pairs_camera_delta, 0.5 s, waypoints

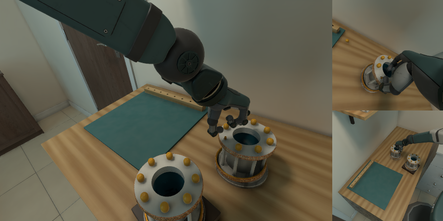R 145 50 399, 14 83 54, 92 -30 23, 12, tips 17 27 106, 18 65 107, 6 43 72. Base. Camera 425, -13 -81 -57

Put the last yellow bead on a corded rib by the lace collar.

position x=+6 y=-33 z=+81 rotation rx=+0.0 ry=-4.9 rz=-3.2 grip=-1 thumb thumb_x=+0 thumb_y=+0 thumb_z=+1 index index_x=+0 index_y=-1 index_z=+0 middle middle_x=+0 middle_y=+0 middle_z=+2 | base forward=+0 left=+0 turn_left=+0.0
